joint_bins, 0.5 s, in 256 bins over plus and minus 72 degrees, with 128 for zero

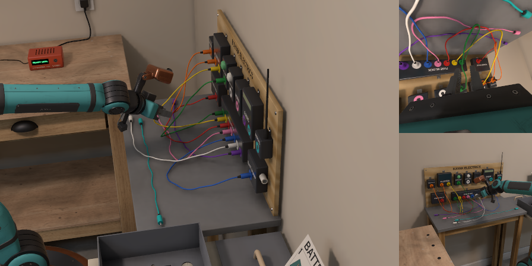R joints -25 -24 126 37 29 -46, 505 276 142, 58 59 -57, -72 70 -1, 22. Camera 698 -1391 1088, -4 85 -52, 100 3 -3

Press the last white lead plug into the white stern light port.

115 138 128 152 156 81 50
